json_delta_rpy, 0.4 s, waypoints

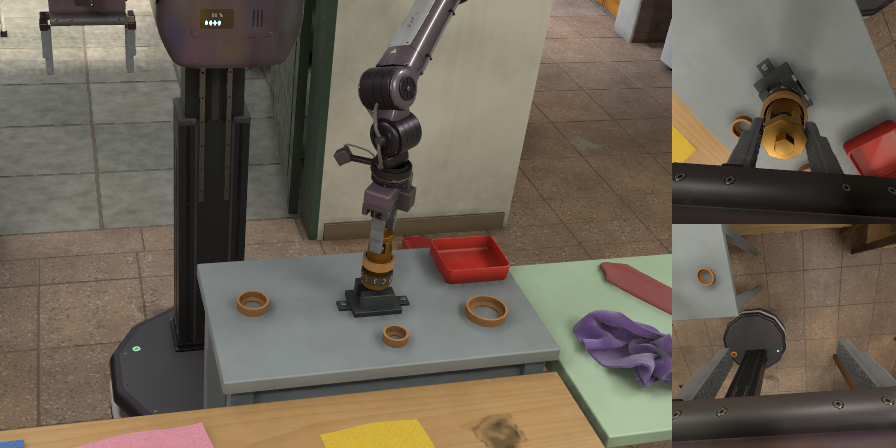R 448 -283 439, 0 0 -100, 0 -100 0, 110. L 559 194 144, 0 0 -100, -77 64 0, 42. Base. Camera 1930 -336 1094, -80 26 -53, 26 96 8

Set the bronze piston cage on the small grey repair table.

{"right": {"position": {"x": 0.1, "y": 0.0, "z": 0.0}}, "left": {"position": {"x": -0.7, "y": -0.5, "z": -0.8}, "rotation": {"roll": 0.1, "pitch": 0.0, "yaw": 37.5}, "grip": 0.29}, "base": {"forward": 0.0, "left": 0.1, "turn_left": 0.0}}
